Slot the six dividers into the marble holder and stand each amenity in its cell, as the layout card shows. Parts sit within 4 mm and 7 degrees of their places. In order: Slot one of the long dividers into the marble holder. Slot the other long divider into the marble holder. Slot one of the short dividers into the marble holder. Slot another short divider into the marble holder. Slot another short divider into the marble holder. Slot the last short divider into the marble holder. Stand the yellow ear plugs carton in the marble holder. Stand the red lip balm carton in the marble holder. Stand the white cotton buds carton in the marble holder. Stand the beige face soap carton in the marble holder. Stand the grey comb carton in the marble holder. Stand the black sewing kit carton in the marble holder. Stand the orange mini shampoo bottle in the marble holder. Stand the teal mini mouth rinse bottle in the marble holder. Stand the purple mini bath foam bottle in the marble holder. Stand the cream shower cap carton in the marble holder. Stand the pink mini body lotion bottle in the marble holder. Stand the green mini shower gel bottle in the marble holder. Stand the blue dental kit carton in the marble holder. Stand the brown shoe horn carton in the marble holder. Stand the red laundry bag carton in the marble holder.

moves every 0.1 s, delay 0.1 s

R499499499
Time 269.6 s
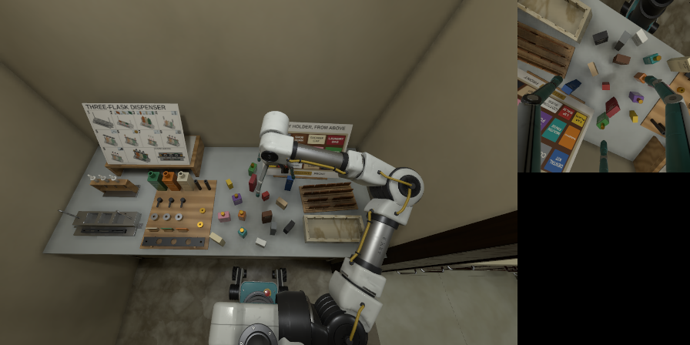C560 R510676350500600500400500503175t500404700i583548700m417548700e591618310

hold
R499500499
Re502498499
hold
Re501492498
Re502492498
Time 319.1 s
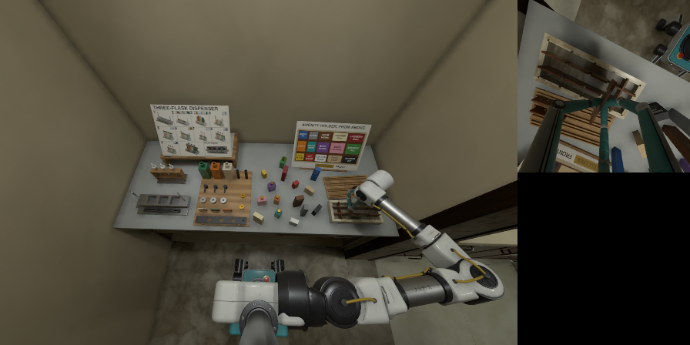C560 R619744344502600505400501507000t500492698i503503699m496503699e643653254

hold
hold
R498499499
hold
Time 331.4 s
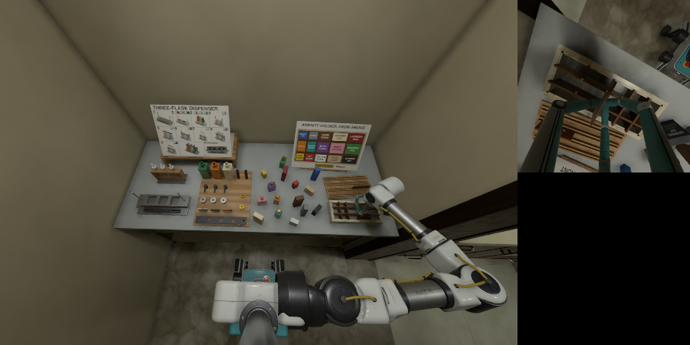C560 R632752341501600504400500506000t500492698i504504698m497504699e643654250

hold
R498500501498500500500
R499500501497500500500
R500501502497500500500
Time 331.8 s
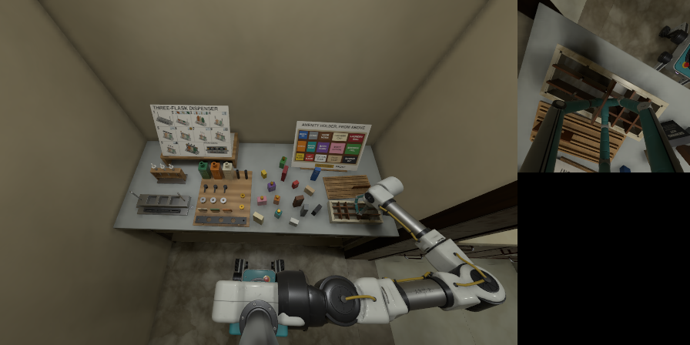C560 R632753341501600503400500506000t500492698i505504698m497504699e643654251

R500501502497500500500
hold
hold
hold
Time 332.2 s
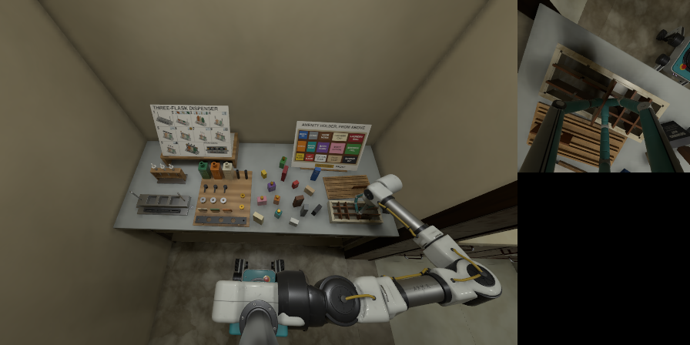C560 R632753342500600499400500506000t500492698i505504698m498504699e643654254

R499503499
R499508498
R499513498
R499513498
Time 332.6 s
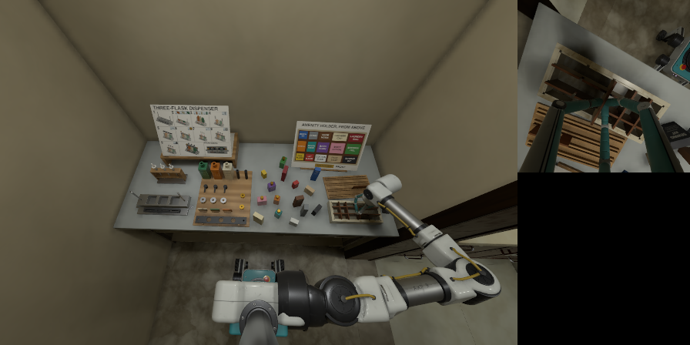C560 R632754342500600499400500506000t500492698i505504698m497504699e643655255

R499509499
hold
hold
hold
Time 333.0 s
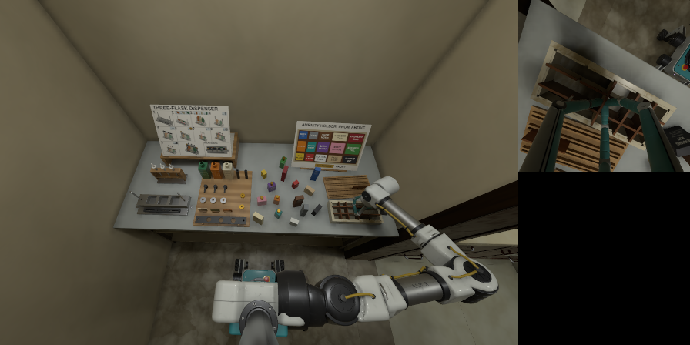C560 R632758342500600499400500506000t500492698i505504698m498504699e643655256

Rt500521491i475484486m525483485
Rt500507497i491494496m509494496
Rt500499500i501500500m499500500
Rt500499500i501501500m499501500
Rt500499500i501501500m498501500
Rt500499500i502501500m498501500
Rt500494500i507503500m492503500
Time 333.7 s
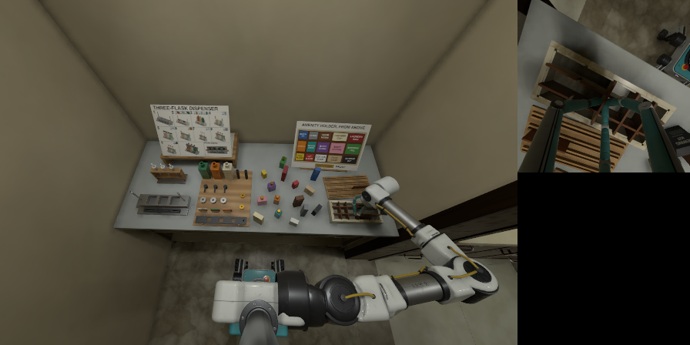C560 R632758342500600499400500506004t500489698i506505698m497505699e643655256

Rt500490501i512505501m485506501
Rt500492501i515506502m482506501
Rt500497500i516506503m480506502
Ri518506504m479506504
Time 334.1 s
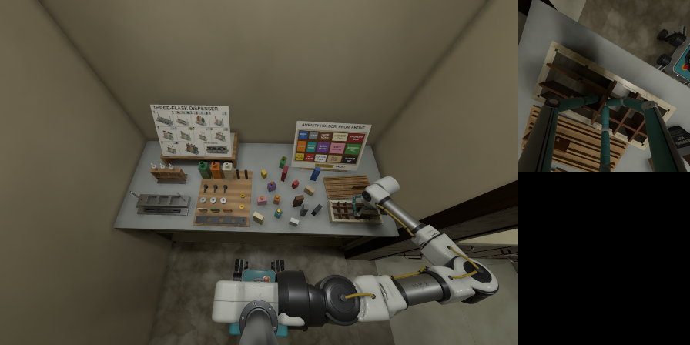C560 R632758342500600499400500506015t500480699i508508696m494508696e643655256

R498498499i520506504m477506505
R498494500t500500501i522506505m475506506
R500484504i524506506m473507507
R504473512500504500500i527506506m471507506
R511467527501520499500i529506506m469506506
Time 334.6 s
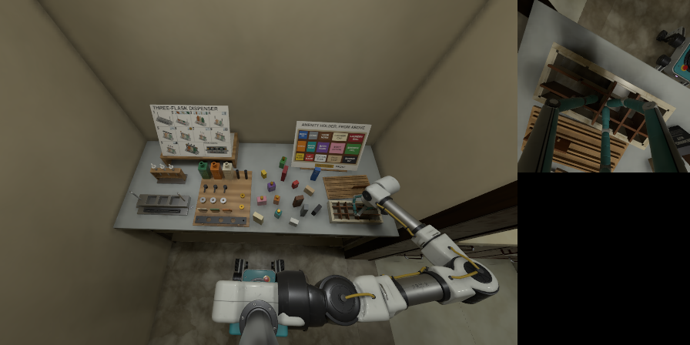C560 R632757342500600499400500506018t500480700i509510697m492510697e642655255

R517472540501539499500i517504502m478504504
R522482548501553499500i491497499m510497499
R523489548500560500500i483495498m518496498e489501546
R522495546501562500500i485496498m516496498e487500548
